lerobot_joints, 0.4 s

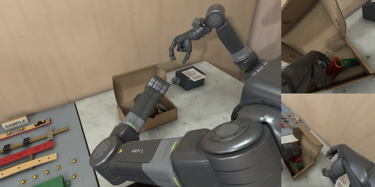R joints 45 27 -13 113 45 -101 30, 501 -184 247, 1 27 -96, 99 13 5, 40, tips 15 19 124, 24 74 126, 6 74 125, -10 40 66, -21 39 60. L joints 57 19 -71 96 26 -80 61, 506 5 58, -1 0 -100, -99 14 0, 37, tips 15 -20 125, 24 -71 126, 6 -72 125, -10 -40 66, -22 -39 59. Torso joints 312. Base. Camera -44 433 658, 66 -48 -58, -63 -77 -10
{"right_j1.pos": 44.9, "right_j2.pos": 27.2, "right_j3.pos": -13.5, "right_j4.pos": 113.1, "right_j5.pos": 45.0, "right_j6.pos": -100.8, "right_j7.pos": 30.3, "right_grip.pos": 41, "right_thumb_x.pos": 14.7, "right_thumb_y.pos": 19.4, "right_thumb_z.pos": 124.3, "right_index_x.pos": 23.9, "right_index_y.pos": 73.9, "right_index_z.pos": 125.5, "right_middle_x.pos": 6.3, "right_middle_y.pos": 74.3, "right_middle_z.pos": 124.9, "right_ring_x.pos": -10.1, "right_ring_y.pos": 40.1, "right_ring_z.pos": 66.5, "right_little_x.pos": -21.1, "right_little_y.pos": 38.7, "right_little_z.pos": 59.6, "left_j1.pos": 56.8, "left_j2.pos": 18.8, "left_j3.pos": -70.6, "left_j4.pos": 96.2, "left_j5.pos": 25.9, "left_j6.pos": -80.4, "left_j7.pos": 61.1, "left_grip.pos": 38, "left_thumb_x.pos": 15.2, "left_thumb_y.pos": -20.1, "left_thumb_z.pos": 124.6, "left_index_x.pos": 23.6, "left_index_y.pos": -70.8, "left_index_z.pos": 125.7, "left_middle_x.pos": 6.4, "left_middle_y.pos": -72.3, "left_middle_z.pos": 125.4, "left_ring_x.pos": -9.6, "left_ring_y.pos": -40.4, "left_ring_z.pos": 66.0, "left_little_x.pos": -21.6, "left_little_y.pos": -39.2, "left_little_z.pos": 59.1, "t1.pos": 312.1, "forward.pos": 0.0, "left.pos": 0.0, "turn_left.pos": 0.0}

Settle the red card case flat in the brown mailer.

{"right_j1.pos": 44.9, "right_j2.pos": 27.2, "right_j3.pos": -13.5, "right_j4.pos": 113.1, "right_j5.pos": 45.0, "right_j6.pos": -100.8, "right_j7.pos": 30.3, "right_grip.pos": 42, "right_thumb_x.pos": 14.8, "right_thumb_y.pos": 18.5, "right_thumb_z.pos": 124.2, "right_index_x.pos": 24.0, "right_index_y.pos": 73.5, "right_index_z.pos": 125.5, "right_middle_x.pos": 6.3, "right_middle_y.pos": 74.2, "right_middle_z.pos": 124.9, "right_ring_x.pos": -10.2, "right_ring_y.pos": 40.1, "right_ring_z.pos": 66.4, "right_little_x.pos": -20.8, "right_little_y.pos": 39.0, "right_little_z.pos": 59.7, "left_j1.pos": 56.1, "left_j2.pos": 15.7, "left_j3.pos": -69.8, "left_j4.pos": 94.9, "left_j5.pos": 23.1, "left_j6.pos": -87.3, "left_j7.pos": 68.1, "left_grip.pos": 31, "left_thumb_x.pos": 15.2, "left_thumb_y.pos": -25.8, "left_thumb_z.pos": 124.1, "left_index_x.pos": 23.6, "left_index_y.pos": -67.9, "left_index_z.pos": 125.2, "left_middle_x.pos": 6.4, "left_middle_y.pos": -68.8, "left_middle_z.pos": 124.9, "left_ring_x.pos": -10.6, "left_ring_y.pos": -40.4, "left_ring_z.pos": 66.0, "left_little_x.pos": -21.4, "left_little_y.pos": -39.2, "left_little_z.pos": 59.2, "t1.pos": 312.1, "forward.pos": 0.0, "left.pos": 0.1, "turn_left.pos": 0.0}
